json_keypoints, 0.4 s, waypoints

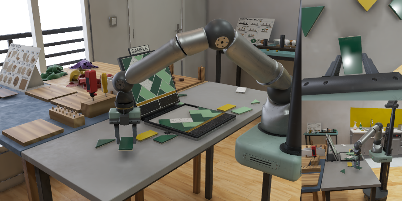R 432 461 60, 0 1 -100, -74 -67 -1, 50. Base. Camera -406 1235 581, 64 -70 -31, -74 -67 -3
{"arm": {"points": [431.5, 460.3, 179.8, 457.6, 484.8, 60.0, 405.5, 437.9, 59.6]}, "base": [0.0, 0.0, 0.000]}

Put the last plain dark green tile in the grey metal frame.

{"arm": {"points": [450.0, 318.6, 179.9, 472.3, 338.5, 59.9, 427.9, 297.9, 60.0]}, "base": [0.0, 0.1, 0.000]}
